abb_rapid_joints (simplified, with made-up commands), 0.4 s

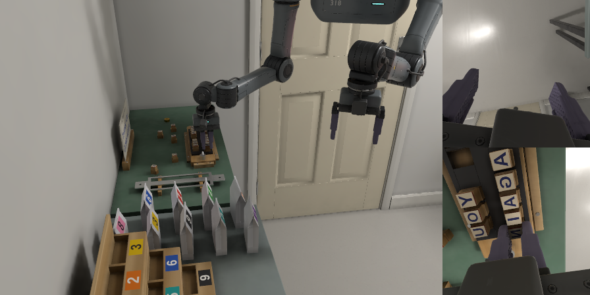R joints -2 0 28 92 58 -91 69, 307 -476 57, 0 0 -100, -42 91 0, 17. L joints 34 -14 -17 78 -3 -115 25, 565 29 291, 0 0 -100, 0 -100 0, 94. Torso joints 669. Base. Camera 1543 -15 773, -83 -27 -48, -30 95 -2
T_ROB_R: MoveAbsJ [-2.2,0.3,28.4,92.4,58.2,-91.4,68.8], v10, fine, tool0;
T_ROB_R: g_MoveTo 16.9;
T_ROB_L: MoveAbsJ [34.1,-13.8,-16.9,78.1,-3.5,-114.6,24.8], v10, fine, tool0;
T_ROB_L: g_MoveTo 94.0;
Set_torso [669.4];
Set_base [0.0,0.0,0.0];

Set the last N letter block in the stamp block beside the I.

T_ROB_R: g_MoveTo 29.4;
Set_base [0.1,0.1,0.0];
